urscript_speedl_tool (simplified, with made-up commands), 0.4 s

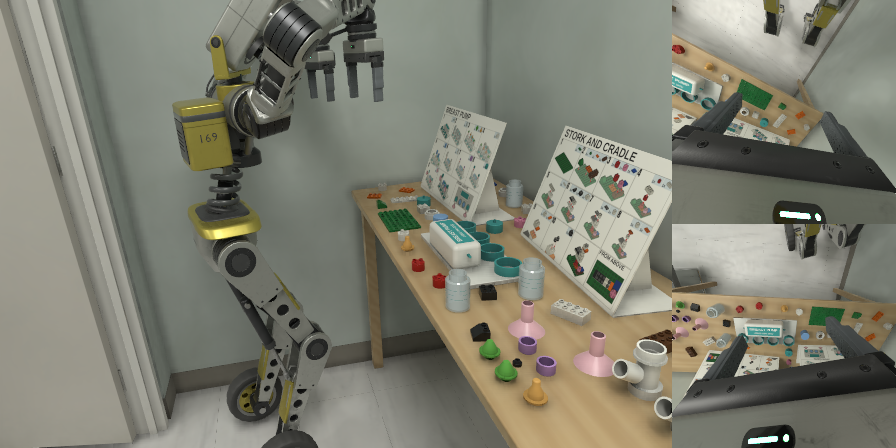R 57 139 1187, 0 100 0, -42 0 91, 110. L -54 162 1451, 0 100 0, -42 0 91, 110. Base. Camera 552, -3 36 93, 100 9 0

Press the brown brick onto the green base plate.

right: speedl(in_tool([0.002, -0.001, -0.001, 0.00, 0.00, 0.00]), a=5)
right: rq_move(0)
left: speedl(in_tool([0.001, -0.001, 0.000, 0.00, 0.00, 0.00]), a=5)
left: rq_move(0)
set_base([0.038, -0.005, -0.396])
